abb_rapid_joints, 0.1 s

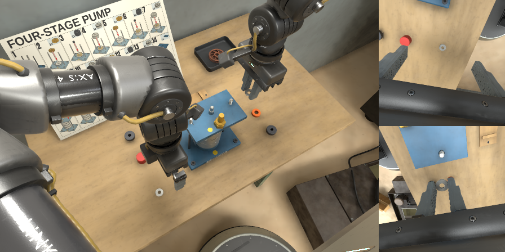R joints 108 14 -110 110 -69 11 95, 470 -102 200, 0 0 -100, 100 0 0, 21. L joints 104 21 -115 124 -66 0 100, 420 156 150, 0 0 -100, -100 0 0, 110. Torso joints 789. Camera 200 243 739, 41 -27 -87, -50 -87 3
T_ROB_R: MoveAbsJ [107.9,13.9,-110.2,110.4,-69.5,10.7,95.2], vmax, fine, tool0;
T_ROB_R: g_MoveTo 20.7;
T_ROB_L: MoveAbsJ [104.2,21.3,-115.5,123.8,-65.9,0.1,99.5], vmax, fine, tool0;
T_ROB_L: g_MoveTo 110.0;
Set_torso [788.8];

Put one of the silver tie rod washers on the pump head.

T_ROB_R: MoveAbsJ [109.3,9.3,-108.4,105.8,-70.3,14.0,95.7], vmax, fine, tool0;
T_ROB_R: g_MoveTo 9.9;
T_ROB_L: MoveAbsJ [98.5,23.8,-118.5,123.5,-64.8,-6.8,96.1], vmax, fine, tool0;
